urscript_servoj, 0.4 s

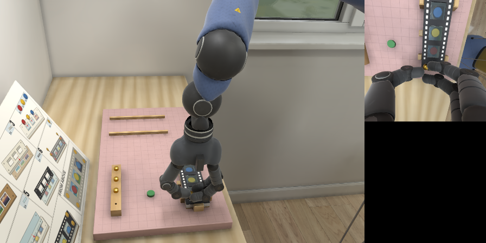R joints 114 10 -119 106 -60 15 -9, 685 79 927, 0 0 -100, -97 -24 0, 0, tips 0 -14 159, 15 13 161, -15 4 158. Torso joints 661. Camera 691 642 1502, 4 -84 -55, -99 -9 6
servoj([1.9855, 0.1733, -2.0696, 1.8562, -1.0558, 0.2698, -0.1625])
rq_move(255)
set_thumb([0.000, -0.014, 0.159])
set_index([0.015, 0.013, 0.161])
set_middle([-0.015, 0.004, 0.158])
set_torso([0.661])

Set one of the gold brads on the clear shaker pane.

servoj([1.9803, 0.1728, -2.0717, 1.8562, -1.0541, 0.2638, -0.1621])
set_thumb([0.000, -0.009, 0.156])
set_index([0.015, 0.008, 0.158])
